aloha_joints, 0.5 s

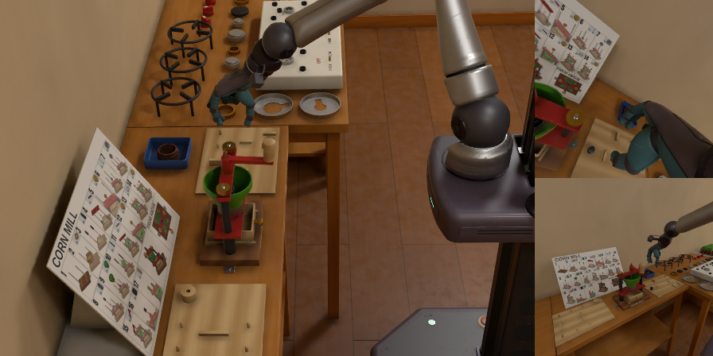R joints 63 38 62 101 -63 32 41, 584 -138 205, 0 0 -100, 98 -19 0, 47, tips 15 16 124, 24 78 125, 7 78 125, -10 40 66, -22 39 59. Torso joints 675. Base. Camera 390 1398 1279, 6 -78 -63, -100 -4 -5
[1.092, 0.664, 1.077, 1.764, -1.107, 0.556, 0.717, 0.49, 0.015, 0.016, 0.124, 0.024, 0.078, 0.125, 0.007, 0.078, 0.125, -0.010, 0.040, 0.066, -0.022, 0.039, 0.059, 0.675, 0.000, 0.000, 0.000]

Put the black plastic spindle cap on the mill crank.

[0.958, 0.876, 0.801, 1.793, -1.438, 0.261, 0.801, 0.49, 0.015, 0.016, 0.124, 0.024, 0.078, 0.125, 0.007, 0.078, 0.125, -0.010, 0.040, 0.066, -0.021, 0.039, 0.059, 0.675, 0.000, 0.000, 0.000]
